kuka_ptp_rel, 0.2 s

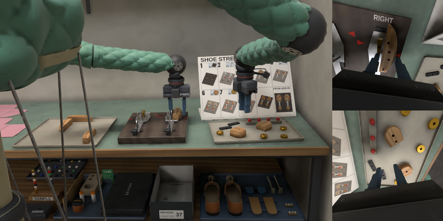R joints 50 43 -67 75 64 -77 80, 852 -376 92, 0 0 -100, -77 -64 0, 33. L joints 54 8 -77 63 55 -79 67, 839 -93 58, 0 0 -100, 24 -97 0, 44. Torso joints 945. Base. Camera -509 -623 507, 88 38 -29, 38 -92 -5

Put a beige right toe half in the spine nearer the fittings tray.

L: GRIP(48.9)
